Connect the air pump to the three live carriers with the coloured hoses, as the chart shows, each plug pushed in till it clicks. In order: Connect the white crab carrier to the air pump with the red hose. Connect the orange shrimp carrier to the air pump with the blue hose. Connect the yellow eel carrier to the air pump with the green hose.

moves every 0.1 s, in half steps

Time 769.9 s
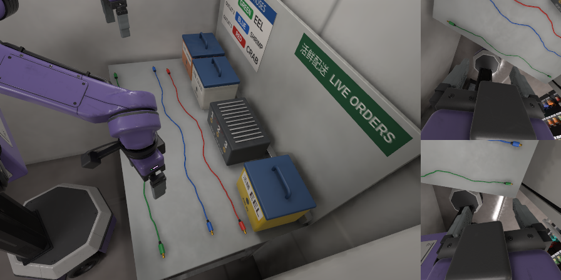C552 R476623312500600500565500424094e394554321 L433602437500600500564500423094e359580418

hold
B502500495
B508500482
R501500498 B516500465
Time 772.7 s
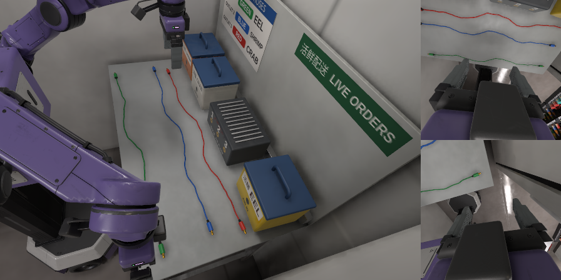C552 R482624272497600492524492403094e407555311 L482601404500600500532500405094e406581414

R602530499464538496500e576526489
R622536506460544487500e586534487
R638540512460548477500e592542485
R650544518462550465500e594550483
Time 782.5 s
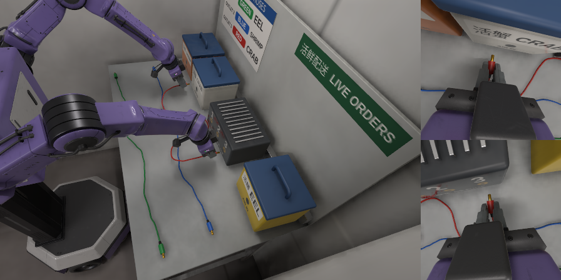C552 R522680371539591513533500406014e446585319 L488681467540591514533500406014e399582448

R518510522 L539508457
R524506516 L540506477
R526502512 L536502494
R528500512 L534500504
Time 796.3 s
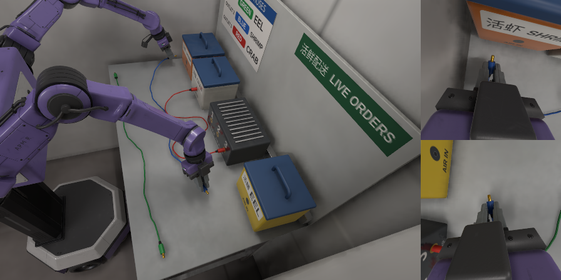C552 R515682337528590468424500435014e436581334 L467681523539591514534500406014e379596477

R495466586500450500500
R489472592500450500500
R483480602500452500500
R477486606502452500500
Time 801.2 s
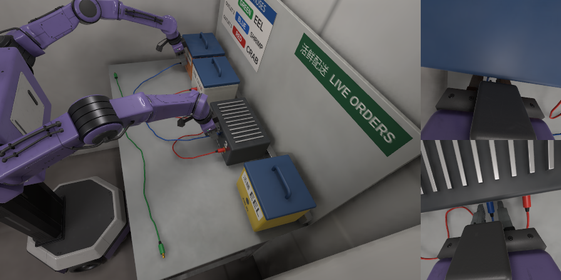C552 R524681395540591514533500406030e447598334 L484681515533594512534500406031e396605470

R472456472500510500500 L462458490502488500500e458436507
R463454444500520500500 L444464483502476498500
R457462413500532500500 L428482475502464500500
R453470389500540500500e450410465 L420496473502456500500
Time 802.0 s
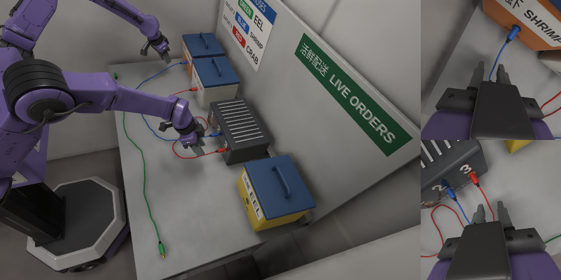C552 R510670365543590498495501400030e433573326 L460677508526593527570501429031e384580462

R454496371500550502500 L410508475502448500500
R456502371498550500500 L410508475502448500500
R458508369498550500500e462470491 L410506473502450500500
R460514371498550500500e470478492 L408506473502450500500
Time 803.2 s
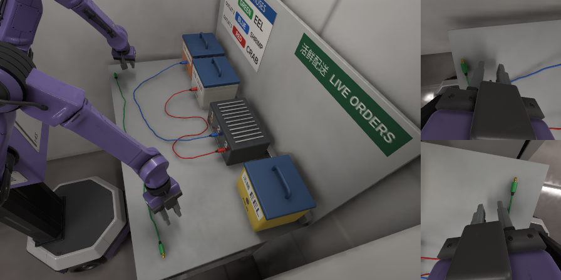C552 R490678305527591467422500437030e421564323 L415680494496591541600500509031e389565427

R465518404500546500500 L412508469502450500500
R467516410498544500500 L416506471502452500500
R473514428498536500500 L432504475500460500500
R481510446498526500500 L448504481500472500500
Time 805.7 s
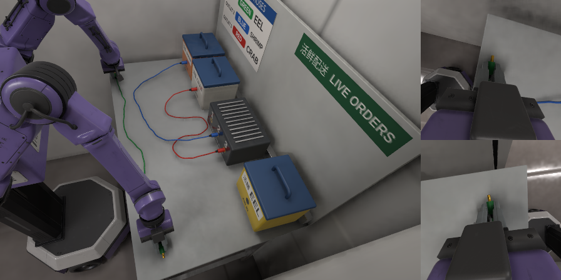C552 R484694288516591461408500461014e433573326 L400694488483590539592500538014e399573423

R500466506500496500500e478474484 L510462488500504500500e468470484
R510460508500486500500 L534444474500514500500e456460467
R518460508500476500500 L561436457500528500500e451458453
R528468508500466500500 L585434443500538500500e451462443
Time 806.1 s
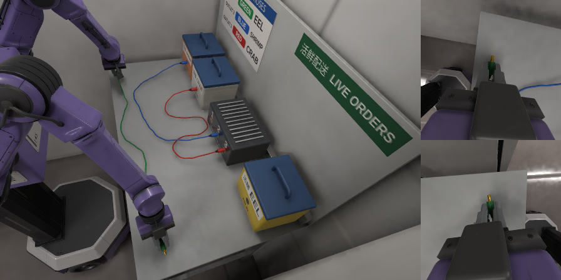C552 R485688289519591462410500455014e429569323 L404687485486590540595500532014e393568419

R534474510500460500500 L601434435500546500500
R538480513500456500500 L607438431500550500500
R540480515500454500500 L609444429498550500500e454474475
R544482515500454500500 L609454427498550500500e464478494
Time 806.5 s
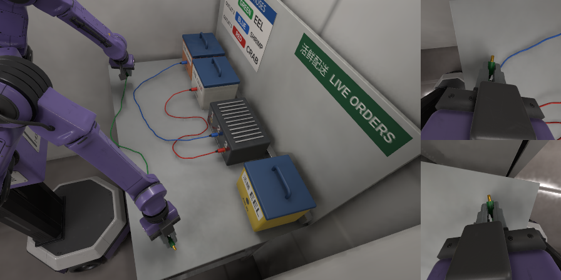C552 R492684291528591469426500433014e428566318 L423675472499590543600500502014e385563410

R550486517500456500500 L611464426498550500500e474484512
R558490519500456500500 L611478426498552498500e490492518
R564494523500456500500 L611490426500552498500e504502516
R570498525500456498500 L611502426500550498500
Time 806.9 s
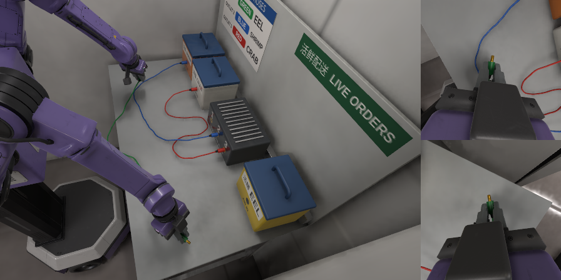C552 R501682294535591477445500416014e430566310 L441671460511590541596500473014e383561412

R574500527500454498500 L611512424500550500500
R576502527500454498500 L611518424498550500500
R576502529500454500500 L611522426498552500500
R576502529500456500500 L611522428498552498500
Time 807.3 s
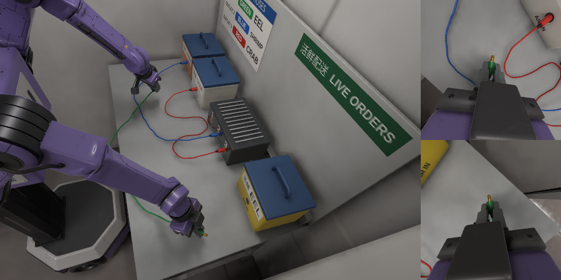C552 R514683299540591487469500405014e435570301 L460674447522591536585501447014e389565413

R576498531500456500500 L609520430500552498500
R572496529500456500500 L609518431500550498500
R570494527502454500500 L609516431500550498500
R570492527502454498500 L609516435498550500500
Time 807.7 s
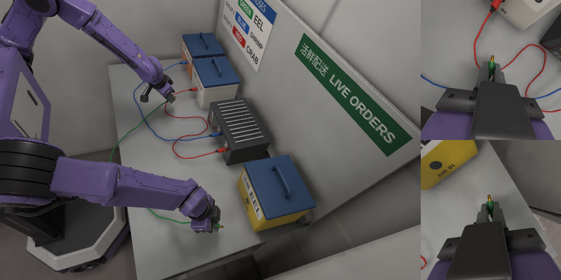C552 R526682304541591497495500400014e441577289 L478677436532591528566501425014e397571416

R568492525502456498500e529564428 L609516435498550500500
R566490525500458498500 L605516439498550498500
R560490523500462498500 L599514443500548498500e547562541
R548492517500468500500 L581512453500540498500
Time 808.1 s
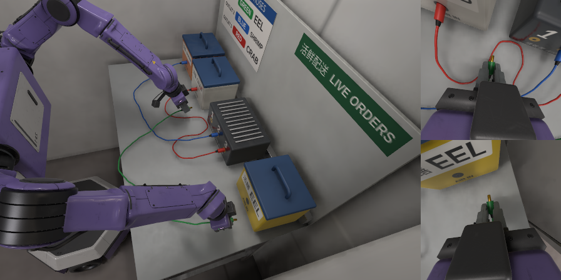C552 R537681308541591508518500402014e445587278 L495680425538591518542500409014e405580422

R534494512500476500500 L560508465500530498500
R520494508 L536504480
hold
R502498502500498498500
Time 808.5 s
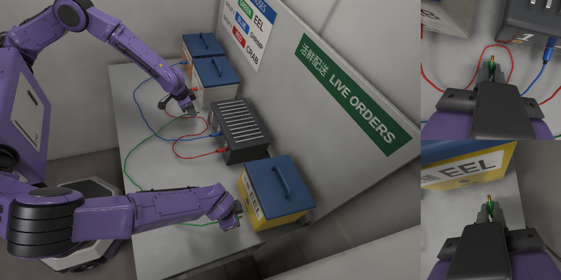C552 R540680309541591511526500403014e447592277 L501680422540591514533500406014e409586425

hold
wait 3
R500498500
hold
R500500510 L506502492
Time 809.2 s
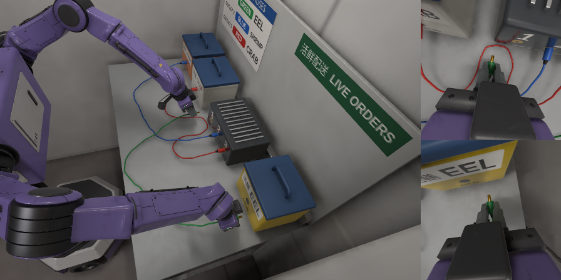C552 R540680309541591511527500404014e447592277 L501680422540590514533500406014e409586425

R502504528 L518504478
R505506550 L533508460
R509510568 L547510449500502500500
R515508568 L553510451
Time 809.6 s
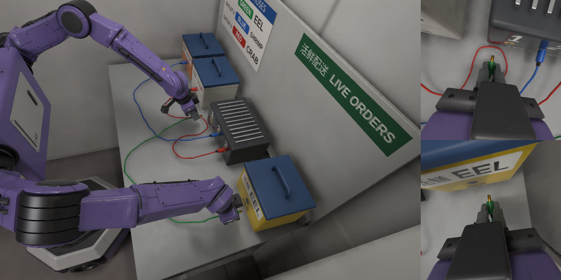C552 R541681315541591511527499404014e449592281 L506681417540591514533500406014e412590422

R523506554 L552508469
R530502534 L544504487
R530502520 L538500503
R530500512 L532498506
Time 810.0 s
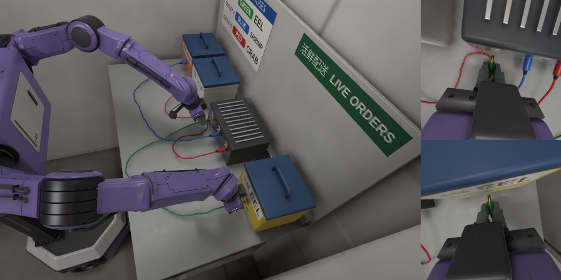C552 R545682323541591511526500404014e453596288 L514682413540591514533500405014e416599420

R530498510 L530500508
R530498508 L528500510
R532498508 L532500510
R530498508 L528500510
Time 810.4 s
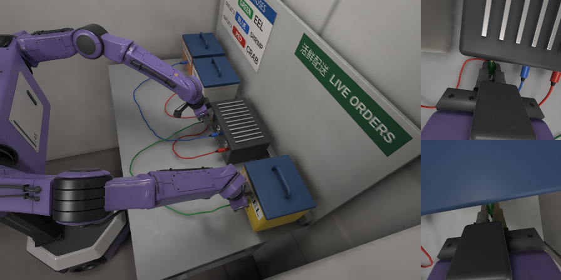C552 R549682324540591511527500404014e455600291 L517682414539591514533500405014e418606420

R526498506502500498500 L526500508
hold
hold
L518500506500500496500
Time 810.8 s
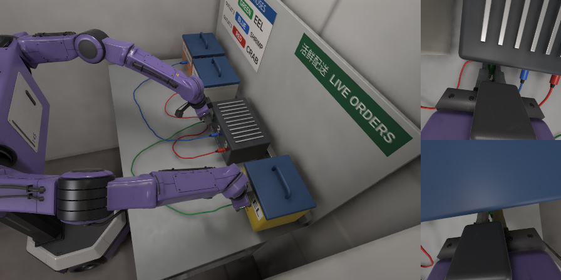C552 R550682324539592511527500404014e456602292 L518682414538591514533500405014e419609419

hold
hold
R508498502 L508500502
R500498500502502496515 L500500500500500496516
L498500500
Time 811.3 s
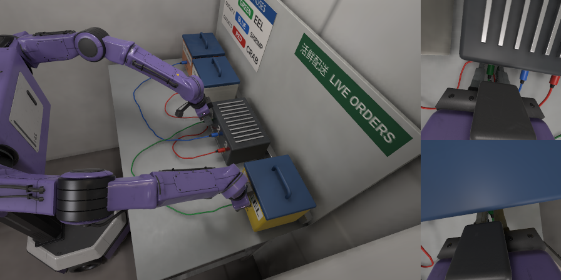C552 R550682324540591511527500404029e455601291 L518682414539591514533500405030e418607420

R498498498
R496502498500500498500
R496496498 L498498498
R494486498 L494486498
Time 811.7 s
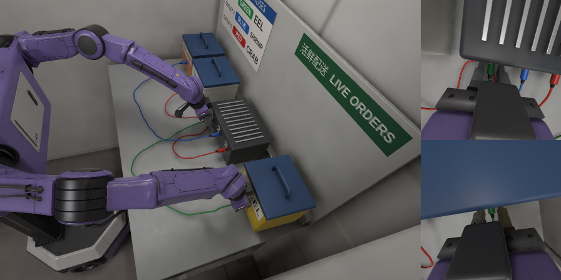C552 R550682324540591511527500404029e455600291 L518682414540591514533500406030e418605420

R488470496 L486472496
R476454494e480462476 L476454492
R464442489e472452468 L466440488
R450430487e461438459 L452428483
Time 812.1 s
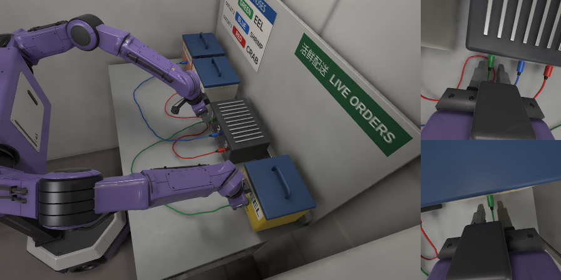C552 R546675323541591511527500404029e452594287 L514675413540591514533500405030e415598420

R440422483500500500540e451432457 L442420479500500500540
R434420481500500500540e445432455 L436420479500500500540
R436424483500500500540 L436424479500500502540
R446438485500500502525 L448438483500500502524e456438505
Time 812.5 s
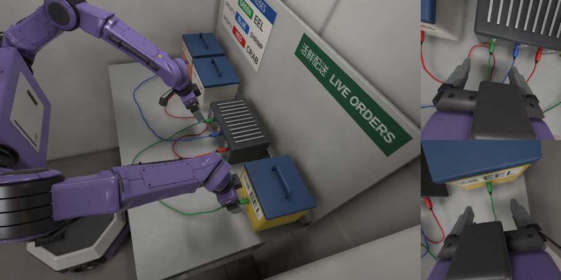C552 R535662320542590512527500404094e443583280 L504662409540590514533500405094e407583419

R462454489 L462454487
R478474494 L478474494
hold
hold
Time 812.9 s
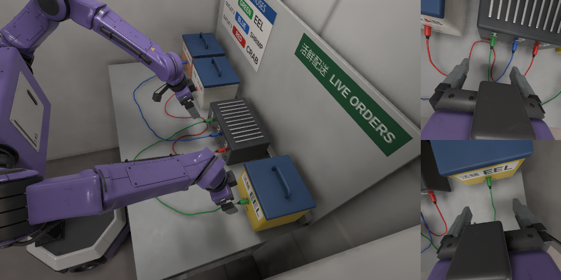C552 R532657319541591512527500404094e439579277 L500657408540591514533500405094e403577420

L500500500
hold
hold
hold
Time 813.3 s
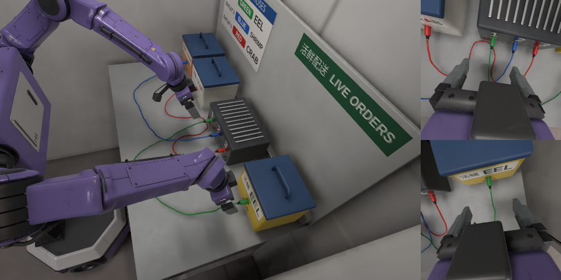C552 R532657319541591512527500404094e439579277 L500657408540591514533500405094e403577420

hold
hold
hold
hold
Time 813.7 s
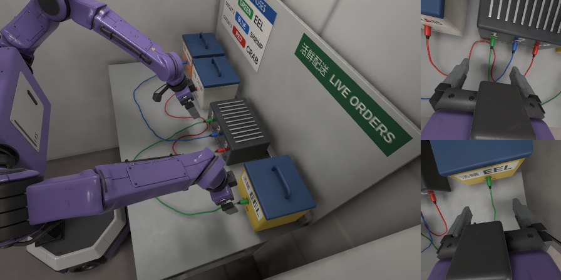C552 R532657319540591512527500404094e439579277 L500657408540591514533500405094e403577420

done
